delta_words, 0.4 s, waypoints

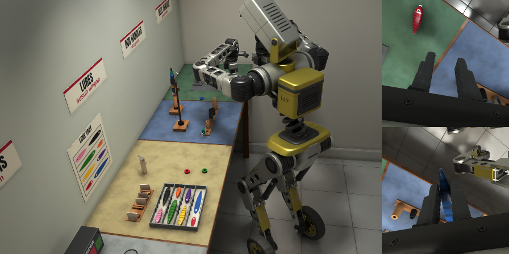R 280 801 1663, 0 100 0, 53 0 -85, 16. L 147 906 1866, 0 100 -1, 9 0 -100, 30. Base. Camera 1033, -5 54 84, 100 10 0

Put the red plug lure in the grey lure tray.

R tipaway 0 close 6 L right 22 down 55 away 61 cw 7 B500500500
